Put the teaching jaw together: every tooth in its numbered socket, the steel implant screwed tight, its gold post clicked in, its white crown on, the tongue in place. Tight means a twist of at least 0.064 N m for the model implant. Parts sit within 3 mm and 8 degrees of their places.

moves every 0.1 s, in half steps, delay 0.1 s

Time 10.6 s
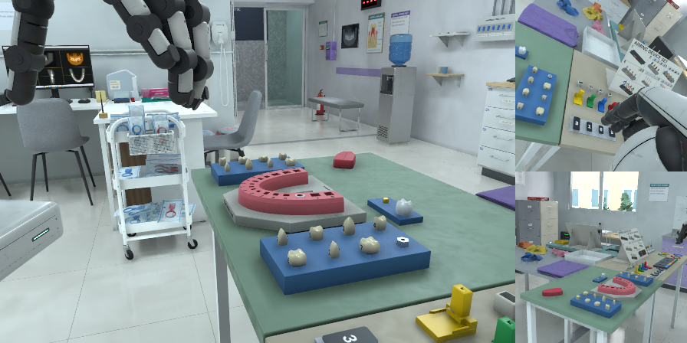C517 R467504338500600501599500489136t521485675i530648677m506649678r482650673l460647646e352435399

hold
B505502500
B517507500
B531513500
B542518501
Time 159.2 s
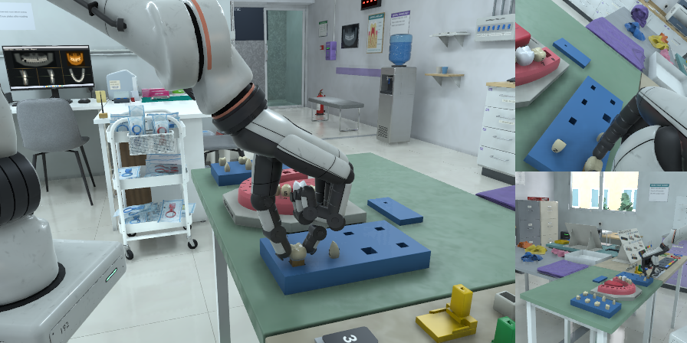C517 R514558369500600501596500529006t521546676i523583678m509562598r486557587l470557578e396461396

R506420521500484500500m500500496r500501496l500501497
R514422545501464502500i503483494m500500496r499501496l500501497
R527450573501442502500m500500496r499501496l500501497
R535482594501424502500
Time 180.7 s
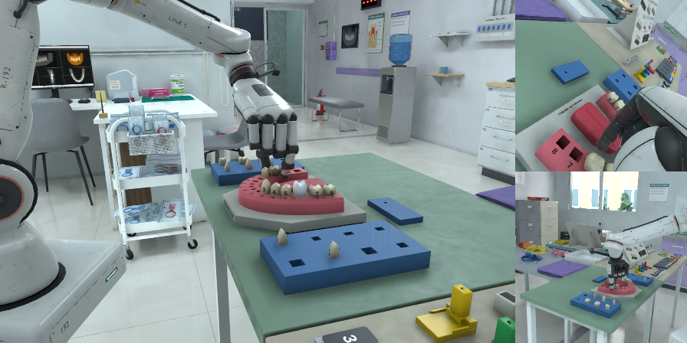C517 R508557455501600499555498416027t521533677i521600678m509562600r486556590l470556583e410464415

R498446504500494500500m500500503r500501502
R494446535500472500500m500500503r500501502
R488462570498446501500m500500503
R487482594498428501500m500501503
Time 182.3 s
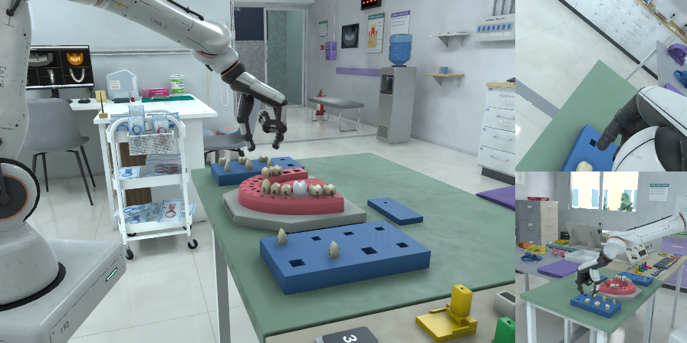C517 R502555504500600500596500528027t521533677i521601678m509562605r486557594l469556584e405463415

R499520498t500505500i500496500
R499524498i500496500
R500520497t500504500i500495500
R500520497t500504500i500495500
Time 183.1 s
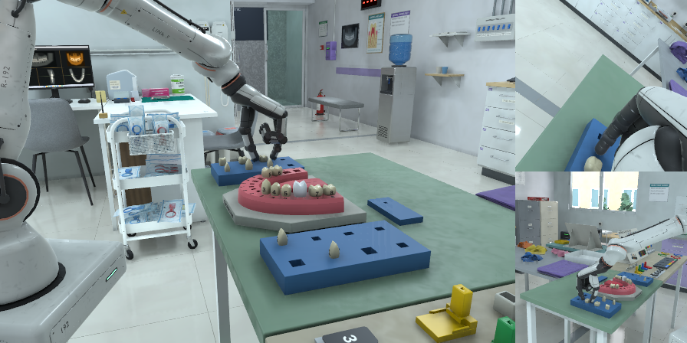C517 R502562504500600500596500528013t521542677i522592678m509562605r486557594l469556584e406464416

Rt500504500i500494500
Rt500499500i501494500
Ri501494500
Ri501493500
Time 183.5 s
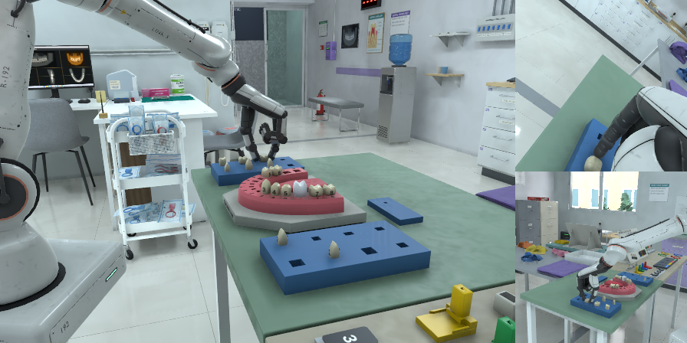C517 R502562504500600500596500528009t521543677i522586679m509562605r486557594l469556584e406464416

Rt500502499i500497499
Rt501510498i501492497m500500498r500500498l501500499
R497500500t501516496i502487495m500499495r500500496l501501496
R499488498t502519495i503483494r500500496
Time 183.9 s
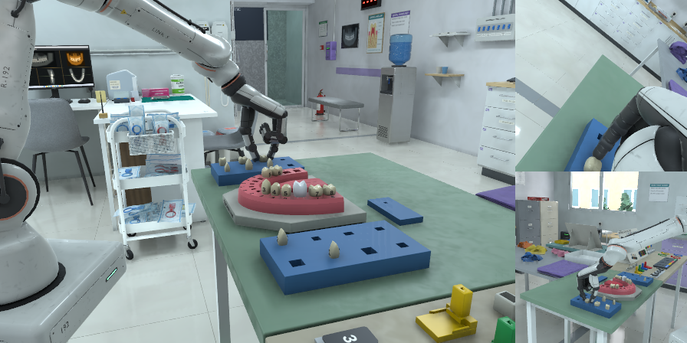C517 R502562504500600500596500528008t521544676i522583678m509562604r486557592l470556584e406464416

R499470498m500500495r500500496l501501496
R499438498i503483494m500500495r500500496l501501497
R501416492500504500500r500500496l500501497
R511416469500530500500m500500496r499501496l500500497
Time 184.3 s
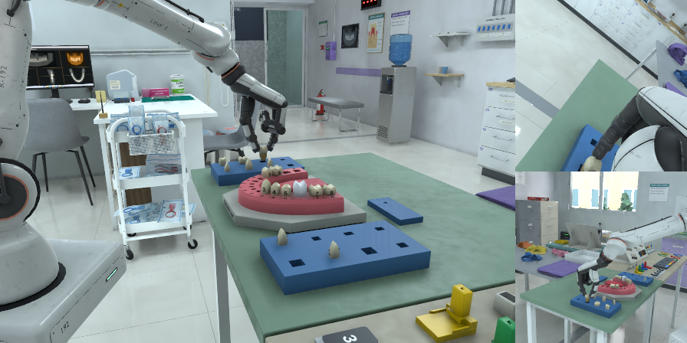C517 R502553504500600500596500528006t521545676i523583678m509562598r486557587l470558578e405463415

R525434440500558500500m500500496r499501496l500501497
R533462421500578500500
R538488409498590501500m500500496r500501497l500501497
R540502405496594501500
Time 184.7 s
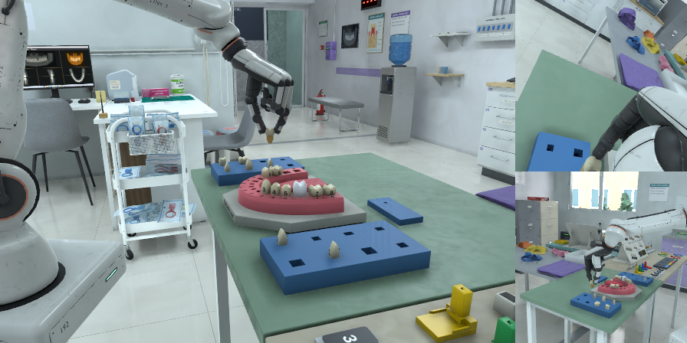C517 R507541490500600502598501482006t521545676i523583678m509562593r486558583l469559575e404463414

R542504407496594501500m500501497r500502498l500501498
R540504408496592501500
R538504409496588501500
R531504425496574501500t502517495m500501499r499502499
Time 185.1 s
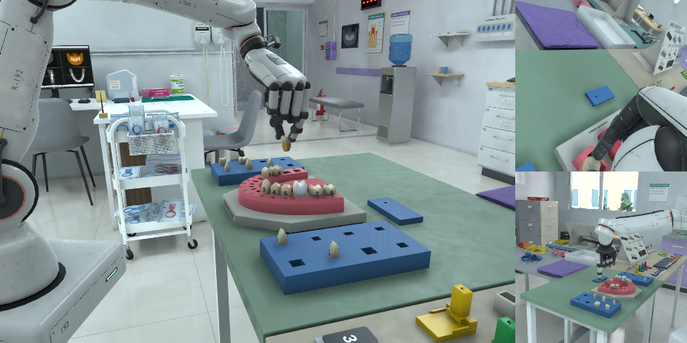C517 R516542471500600502564502423005t522546676i523582678m509563590r486559580l469560573e414466421

R522504447496554501500
R511502471496528501500
R503502488497510502500
hold
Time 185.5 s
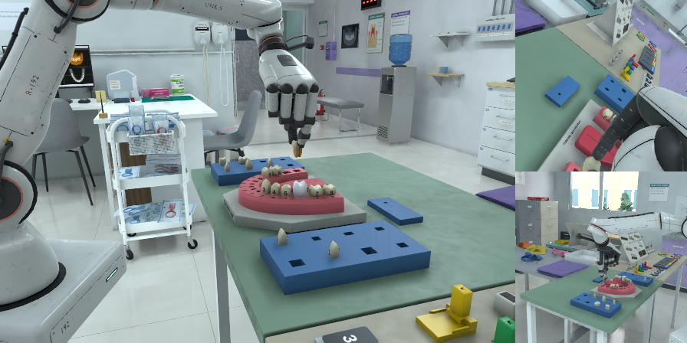C517 R521542462500600501535501407006t522546676i523582678m509564589r485561580l469560573e423471425

R499500498
R499502498
R498524497499500498500
R495546494
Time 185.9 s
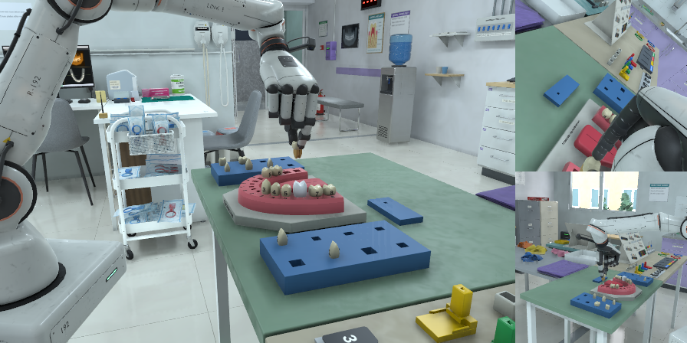C517 R521544461500600500535501406006t522546676i523582678m509564589r485561580l469560573e424472425

R496548495
R498534497
R498530497502502499500
R498528497
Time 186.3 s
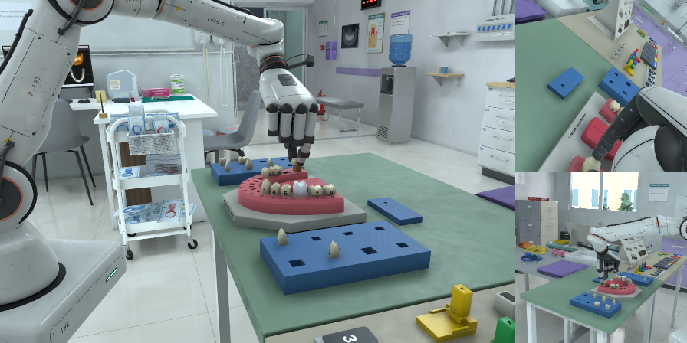C517 R520553461500600500535500406006t522546676i523582678m509564589r485561580l469560573e424472426

R499518498
R499504498
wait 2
Rt501509498i501492498
Rt500499500i500499500
Ri500501500
Rt500499500i500501500
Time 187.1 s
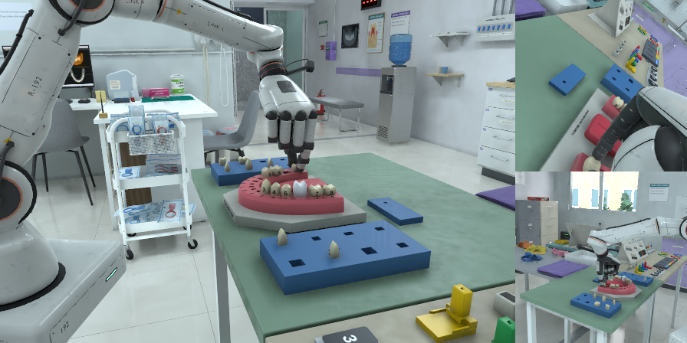C517 R520556461501600501534500406007t522545676i523583678m509564589r485561580l469560573e425472426

Rt500499500i500502500
Rt500498500i499503500
Rt500492500i499512500m500497504r500499502l501497503
Rt500486500i498517500m500499505r500497509l500498504
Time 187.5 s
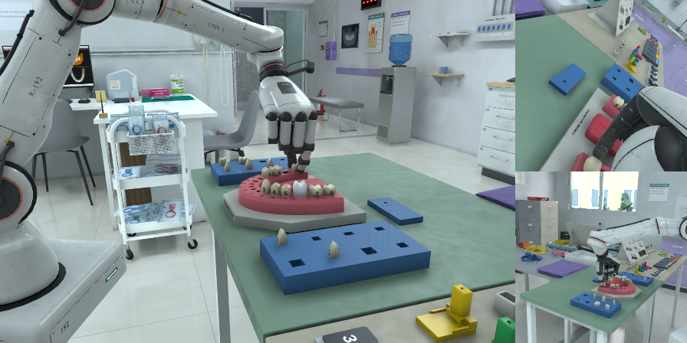C517 R520557461501600500534500406011t521542677i523585678m509564589r485561580l469560573e425472426

Rt500490500i499512500m500499511r500499507l501497507
Rt500497500m499501507r500499504l501499504
Rt500502500m499500504r500500503
Rm500500503r500500503l500500502
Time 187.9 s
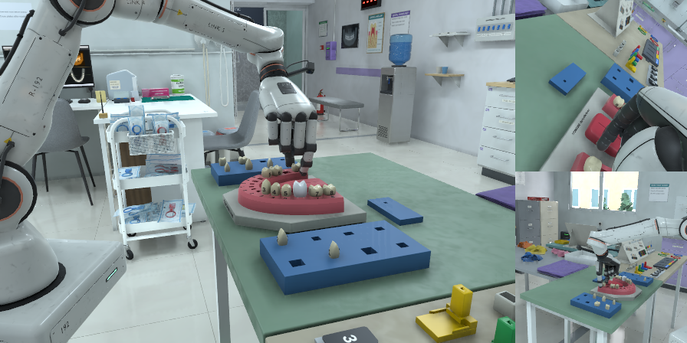C517 R520557461500600500534500406030t521531677i521601678m509562599r486559587l469556579e425472426

R499480498i500499500m500500503r500500503
R497450500500498500500m500500503r500500503l500500502
R482440516500478500500m500500503l501500502
R458454548500446500500m500500503r500499502l501500502
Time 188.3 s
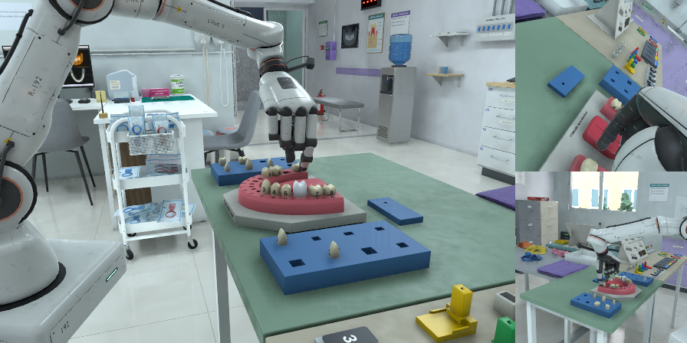C517 R520552461500600500535500406028t521533677i522601678m509562602r486558591l469556581e424472426

R438478571500422500500r500499502l501500502
R430492580499410498500l501499502
R429502581500406500500
R428504584503406500500
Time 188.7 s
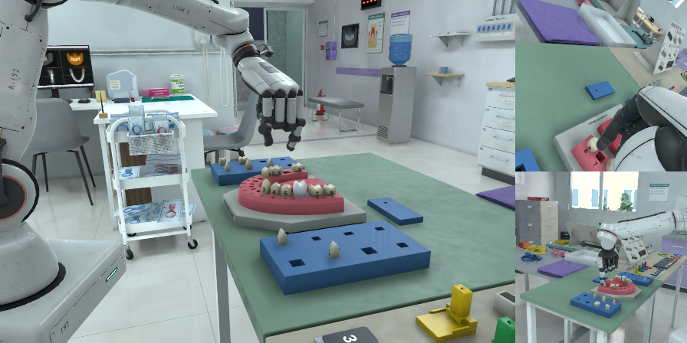C517 R509546475500600499577499437027t521533677i522600678m509562605r486557594l470556584e409465418

R428504584503406500500
R430504582503406500500
R440518569504420502500
R460542546506448501500
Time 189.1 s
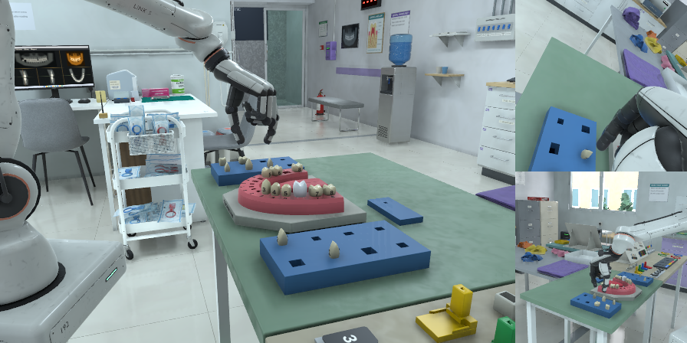C517 R494548493500600498600500503027t521533677i522600678m509562605r486557594l470555585e398461409

R480544523506472501500
R492522506
hold
R500500497
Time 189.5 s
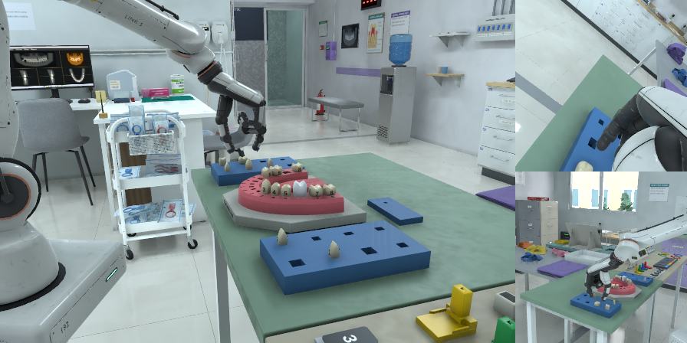C517 R488555500500600499596500529027t521533677i522600678m509562605r486557594l470555585e397461407

hold
R499506498t500505500i500494500
R499514498
R499520498t500505500i500494500
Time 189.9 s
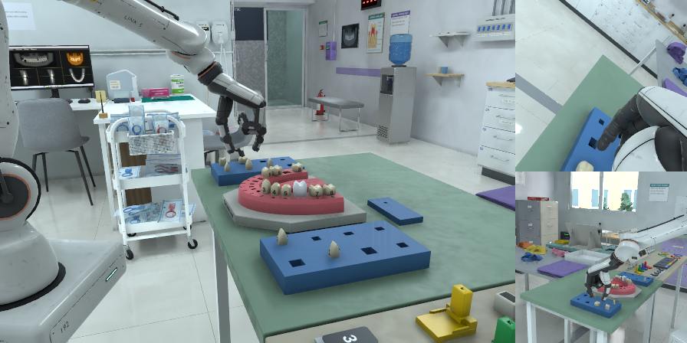C517 R488555500500600500596500528025t521534677i522599678m509562605r486557594l470555585e397461407

R499522498t500504500i500494500
R499522498t500504500i500494500
R500520497t500504500i500494500
R500514497t500504500i500494500
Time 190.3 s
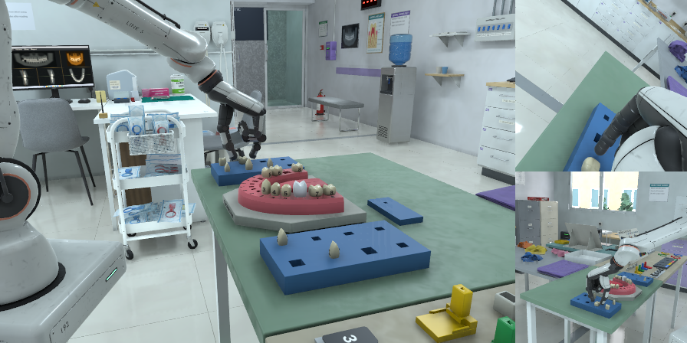C517 R488560500500600500596500528015t522540677i522591679m509562605r486557594l470555585e398461409

R499506498t499504500i500494500
Rt500505500i501493500
Rt500501500i500497499
Rt501507498i502491497m500500499r500500498l500500499
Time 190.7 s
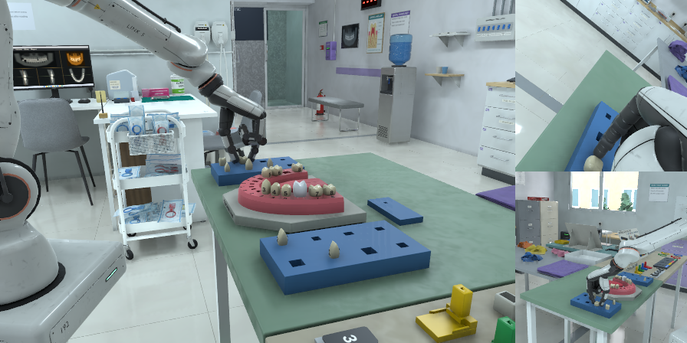C517 R489562500500600500596500528009t521544677i522586679m509562605r486557594l470555585e398461409

Rt501514496i502485495m500499495r500500496l501500496
Rt502519494i503482494r500500496
Rm500500495r500500496l501501496
Ri503482494m500500495r500500496l501501496
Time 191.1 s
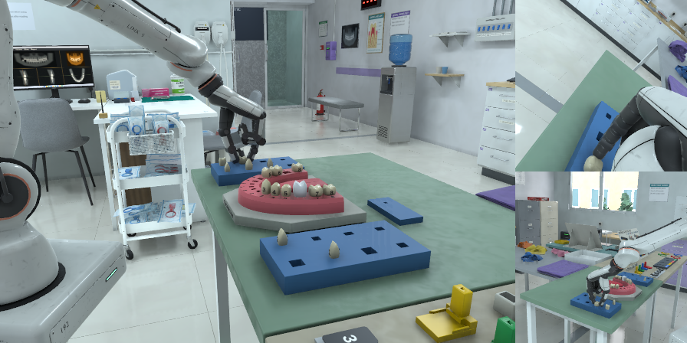C517 R489562500500600500596500528007t521544677i522584678m509561601r486557590l470555581e398461409

Rt502518495r500501496
R499496498m500500496r500501496l500501497
R499482498m500500496r500501496l500501497
R499456498
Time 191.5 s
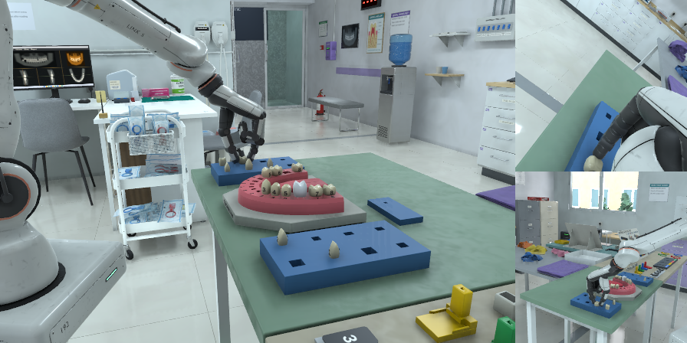C517 R489562500500600500596500528007t521545676i522584678m509562596r486558586l470557577e398461409

R500428497m500500496r500501496l500501497
R509416483500514500500
R524422459501538502500m500501497r499502498l500501498
R540444434501562502500
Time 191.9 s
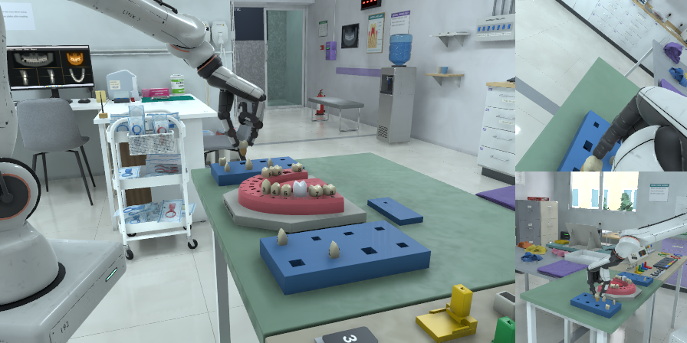C517 R489549498500600500597500524007t521545676i522584678m509562591r486558581l469558573e396461406

R552474417498578501500m500502498r499502499l500501499
R557496407497588500500
R559504406497592500500
R559504406496590501500
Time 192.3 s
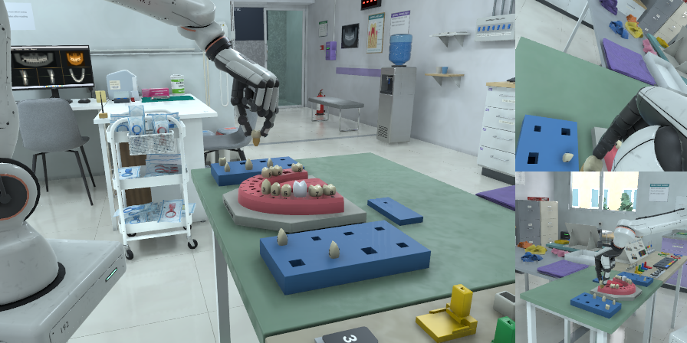C517 R499541482500600502595501470008t521545676i522584678m509564589r485560580l469559572e399461409

R559506406496590501500
R550506418496578501500
R537504441496556501500
R522502463496534501500
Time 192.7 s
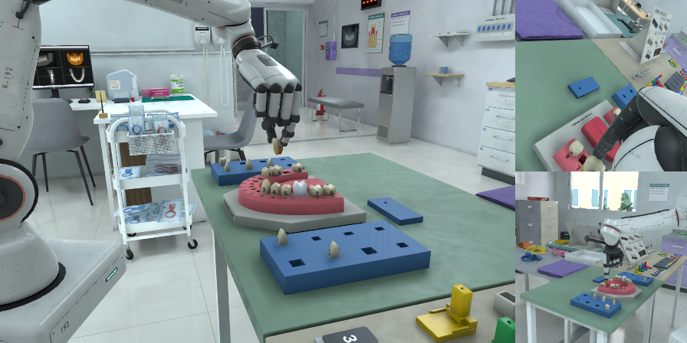C517 R512542463500600502558502419008t521545676i522584678m509565589r485561580l469560572e411465417

R508502484496516501500
R501500494
hold
hold
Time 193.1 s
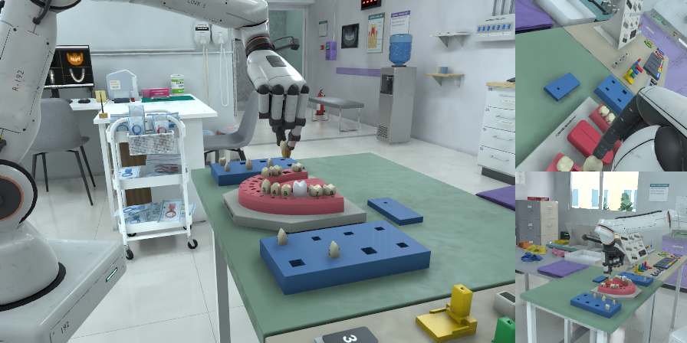C517 R514543459500600501545501410008t521545676i522584678m509565589r485561580l469560572e416467420

R499526498499500498500
R499550498496500498500
R498552497
R498536497499500498500
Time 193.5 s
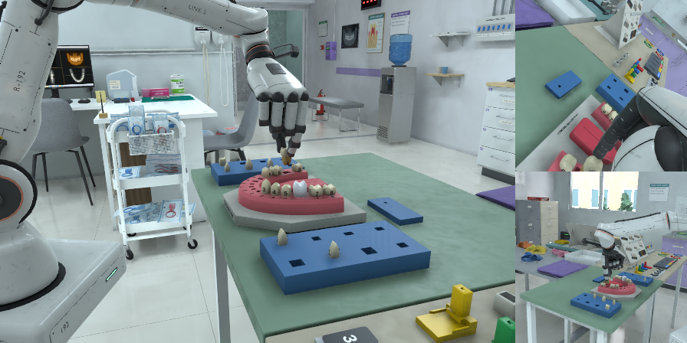C517 R515548459500600499545499411008t521545676i522584678m509565589r485561580l469560572e417468421

R498532497
R499528498
R499518498
hold
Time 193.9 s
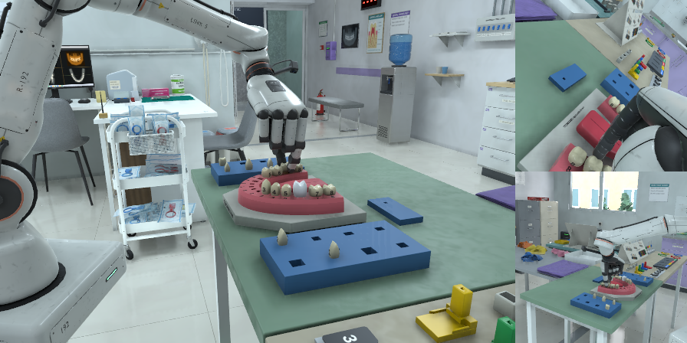C517 R515556459501600498545498410008t521544676i522584678m509565589r485561580l469560572e418468422

hold
Rt501509498i501491498
Rt500501500i500499500
Rt500499500i500501500
Rt500499500i500501500
Rt500498500i500502500
Rt500498500i499502500
